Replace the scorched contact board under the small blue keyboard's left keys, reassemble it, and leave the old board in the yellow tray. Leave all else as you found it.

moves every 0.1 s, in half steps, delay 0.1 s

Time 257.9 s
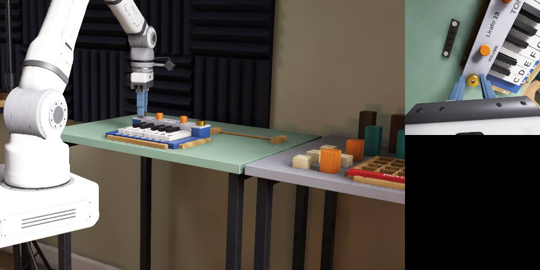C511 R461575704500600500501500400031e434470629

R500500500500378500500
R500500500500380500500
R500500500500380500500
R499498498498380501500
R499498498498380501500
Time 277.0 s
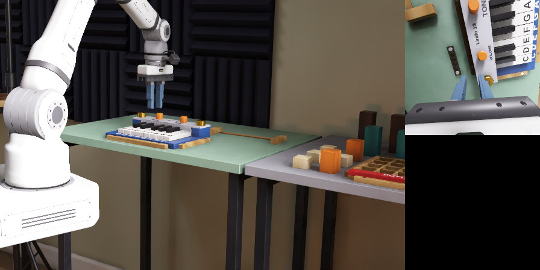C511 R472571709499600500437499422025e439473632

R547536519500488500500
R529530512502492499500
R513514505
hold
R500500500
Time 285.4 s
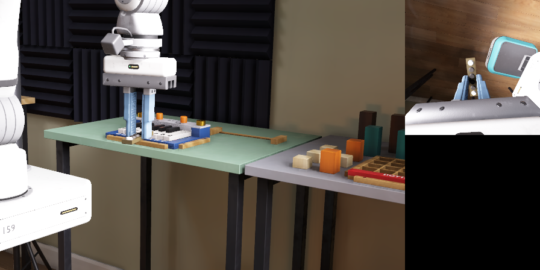C511 R484551489500600500405500531017e416458542

B499478436
R501500497 B499477447
R502500504 B500477459
B501476471
R502502499 B504476482
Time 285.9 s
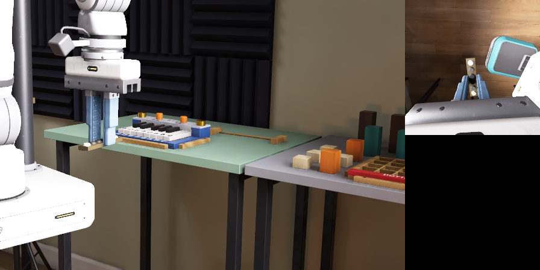C511 R472551476500600500411500545017e413458538

B509476487
B516476494
B522477506
B528477514
R503500501 B534478517
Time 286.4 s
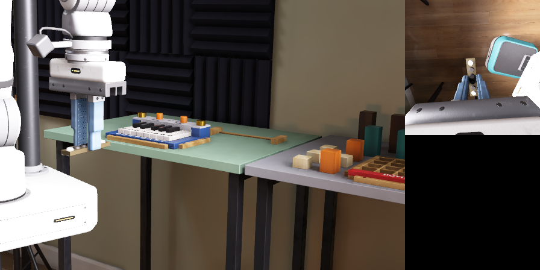C511 R470551468500600500414500551017e414458533

B538478518
B543479518
B547479518
B550480518
B553481518
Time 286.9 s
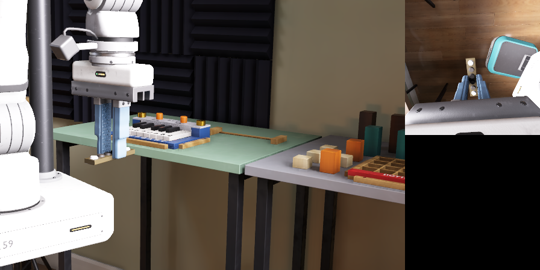C511 R482551454500600500414500551017e427458519

B557482518
B559482518
B560483519
B560484519
B560485519
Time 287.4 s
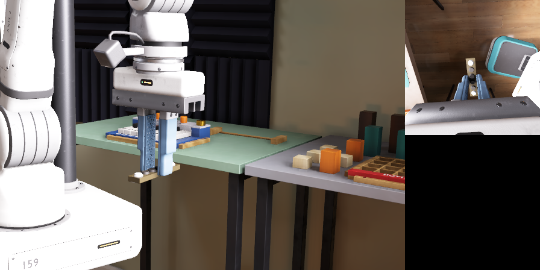C511 R501552433499600500414500551017e445458498

B559485519
B558486519
B556487519
B554488519
B551488519
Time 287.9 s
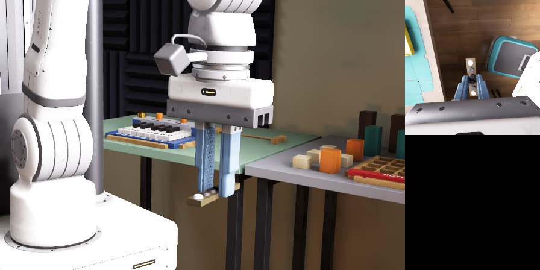C511 R520552410499600500414500551017e464458476

B547489519
B543489519
B538490519
B533490519
B528491519
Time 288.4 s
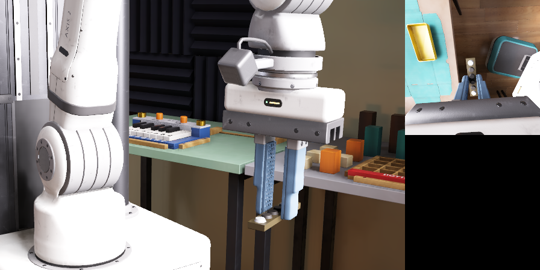C511 R535552393499600500414499551017e479458459

B522491519
B516491519
B511491519
hold
hold
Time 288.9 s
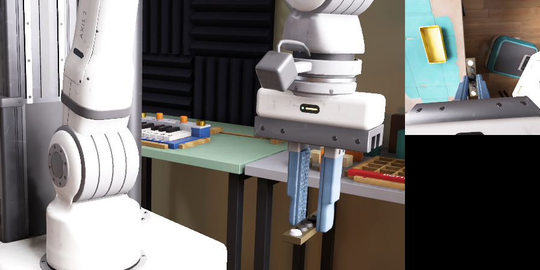C511 R541552387499600500413499550017e485458452

hold
hold
hold
hold
hold
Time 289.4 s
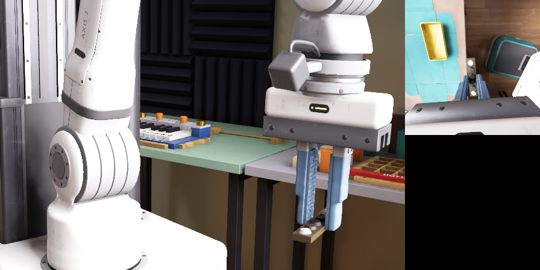C511 R543552388499600500413500548017e486458452

hold
R506508489 B500500500
R512516477
R520526465
R528534453500502500500
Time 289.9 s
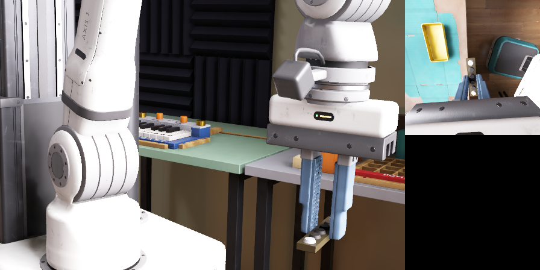C511 R544553386499600500413499548017e487459450

R534544442
R536548437499502498500
R538552436
R537552439
R535556439498502501500
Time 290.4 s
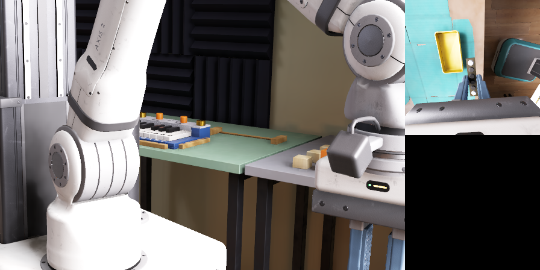C511 R554566369500600500413500550017e499466435

R534560442
R532562447499502498500
R526562454499502498500
R518552466
R513540479
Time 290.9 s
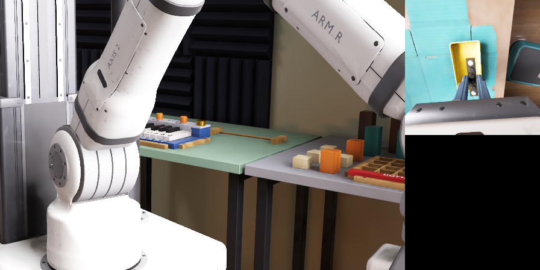C511 R562583355500600500414499551017e510478419

R505520491
hold
hold
hold
hold
R500502500
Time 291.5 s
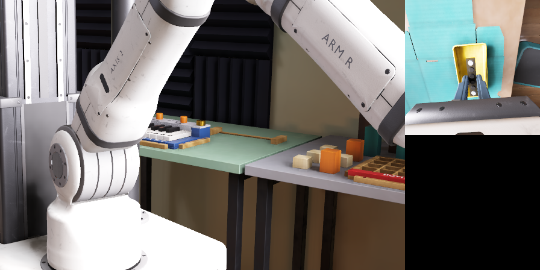C511 R563587353500600500414500551017e513481416

R500508500
R500512500
R500512500
R500510500
R500510500
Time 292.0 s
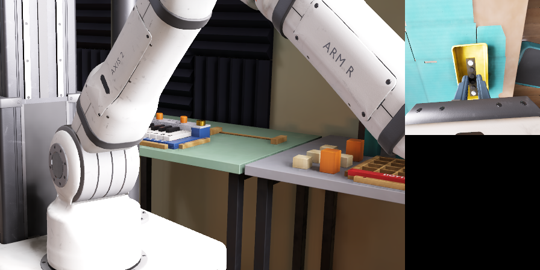C511 R563589353500600500414500551017e513482415

R501510502
R501510502
R500510500
R500510500
R498512501
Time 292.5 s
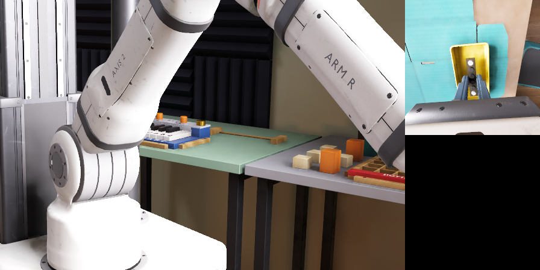C511 R563592353500600500414500551017e514483415

R498512501
R500512500
R500510500
R500510500
R500510500
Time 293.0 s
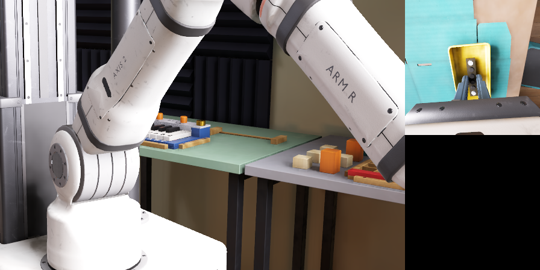C511 R563595353500600500414500551017e515485414

R500512500
R500500500
hold
hold
hold
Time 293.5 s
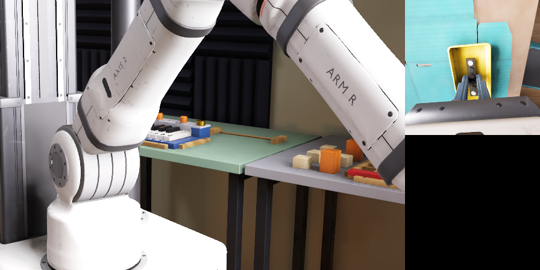C511 R563596353500600500414500551017e515485413

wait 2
R500500500500500500510
R498500501500500500508
hold
R500498500
R500494500
R500486500
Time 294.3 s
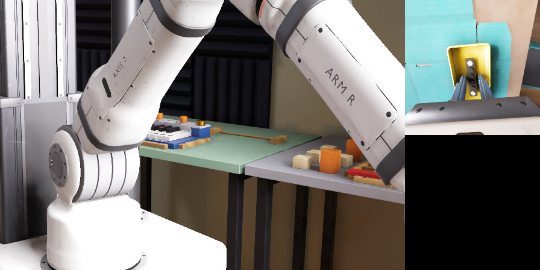C511 R563596353500600500414500551025e515485413

R500476500
R500464500
R499452503500500500535
R495444504
R490440513
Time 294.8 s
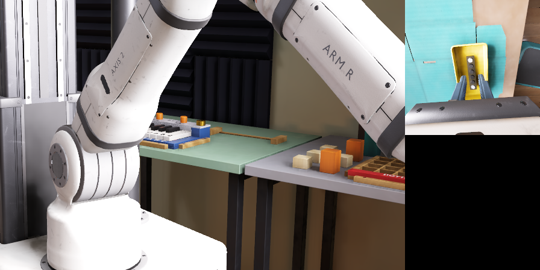C511 R563588353500600500414500551025e513482416

R483436520
R477436532
R469442539
R469454539
R473474533
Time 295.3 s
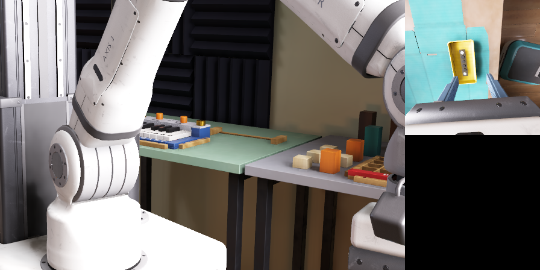C511 R558572360500600500414500551060e506472425

R482490523
hold
hold
R500500500
hold
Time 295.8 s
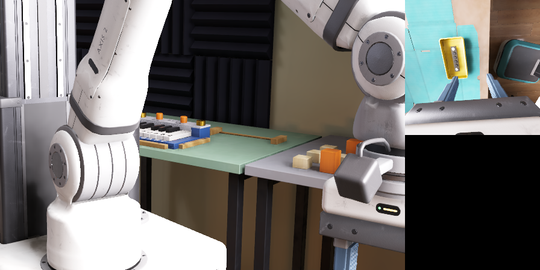C511 R554568365500600500414500551060e502469430

hold
hold
hold
hold
hold
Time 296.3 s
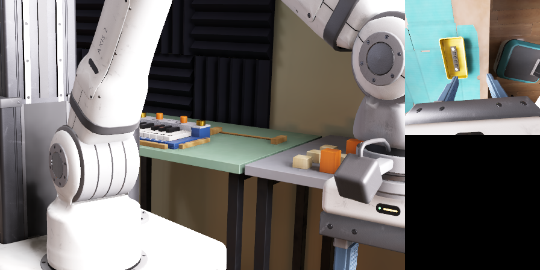C511 R554568365500600500414500551060e502469430

hold
hold
hold
hold
hold
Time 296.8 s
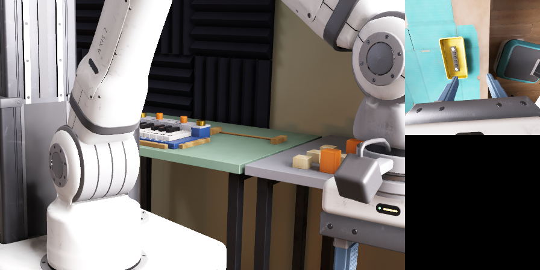C511 R554568365500600500414500551060e502469430

done
